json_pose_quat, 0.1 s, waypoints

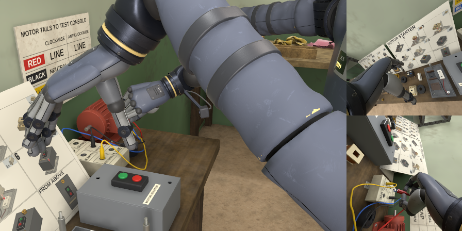R 600 -142 913, 69 -24 -68, 51 83 22, 0, tips 18 36 106, 18 57 108, 6 45 63, -10 43 56, -22 42 51. L 577 261 1067, 0 0 -100, -100 0 0, 96, tips 15 12 123, 21 -106 124, 4 -106 125, -13 -107 122, -28 -104 102. Base. Camera 451 659 1275, 3 -92 -39, -100 -3 1
{"right": {"position": [0.600, -0.142, 0.913], "rotation": [0.398, 0.293, 0.869, -0.007], "gripper": 0.000, "thumb": [0.018, 0.036, 0.106], "index": [0.018, 0.057, 0.108], "middle": [0.006, 0.045, 0.063], "ring": [-0.010, 0.043, 0.056], "little": [-0.022, 0.042, 0.051]}, "left": {"position": [0.577, 0.261, 1.067], "rotation": [0.000, -0.707, 0.707, 0.000], "gripper": 0.096, "thumb": [0.015, 0.012, 0.123], "index": [0.021, -0.106, 0.124], "middle": [0.004, -0.106, 0.125], "ring": [-0.013, -0.107, 0.122], "little": [-0.028, -0.104, 0.102]}, "base": [0.000, 0.000, 0.000]}

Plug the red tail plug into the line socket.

{"right": {"position": [0.636, -0.151, 0.912], "rotation": [0.491, 0.161, 0.854, -0.053], "thumb": [0.019, 0.045, 0.101], "index": [0.020, 0.048, 0.102], "middle": [0.006, 0.044, 0.063], "ring": [-0.011, 0.043, 0.055], "little": [-0.021, 0.041, 0.051]}, "left": {"position": [0.577, 0.262, 1.067]}, "base": [0.000, 0.000, 0.001]}
